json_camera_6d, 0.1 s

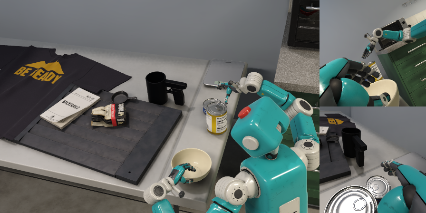R 243 -39 1642, -60 71 37, -21 -58 78, 63, tips 10 -24 70, 14 88 70, 2 88 71, -8 88 68, -21 83 54. L 110 235 1397, 75 24 61, -17 97 -17, 24, tips 9 -14 82, 14 -48 83, 3 -48 83, -8 -48 80, -18 -49 72. Camera 1207, -9 -76 -64
{"right": {"position": [0.243, -0.039, 1.642], "rotation": [-0.772, -0.395, -0.498, -0.208, -0.584, 0.785], "gripper": 0.063, "thumb": [0.010, -0.024, 0.070], "index": [0.014, 0.088, 0.070], "middle": [0.002, 0.088, 0.071], "ring": [-0.008, 0.088, 0.068], "little": [-0.021, 0.083, 0.054]}, "left": {"position": [0.110, 0.235, 1.397], "rotation": [0.637, -0.028, -0.770, -0.165, 0.971, -0.171], "gripper": 0.024, "thumb": [0.009, -0.014, 0.082], "index": [0.014, -0.048, 0.083], "middle": [0.003, -0.048, 0.083], "ring": [-0.008, -0.048, 0.080], "little": [-0.018, -0.049, 0.072]}}

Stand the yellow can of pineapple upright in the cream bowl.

{"right": {"position": [0.265, -0.036, 1.636], "rotation": [-0.773, -0.394, -0.497, -0.209, -0.582, 0.786], "gripper": 0.063, "thumb": [0.009, -0.024, 0.071], "index": [0.014, 0.087, 0.070], "middle": [0.003, 0.087, 0.071], "ring": [-0.008, 0.088, 0.068], "little": [-0.021, 0.084, 0.054]}, "left": {"position": [0.110, 0.235, 1.397], "rotation": [0.637, -0.028, -0.770, -0.165, 0.971, -0.172], "gripper": 0.024, "thumb": [0.009, -0.014, 0.082], "index": [0.014, -0.047, 0.083], "middle": [0.003, -0.048, 0.083], "ring": [-0.008, -0.048, 0.080], "little": [-0.018, -0.049, 0.072]}}
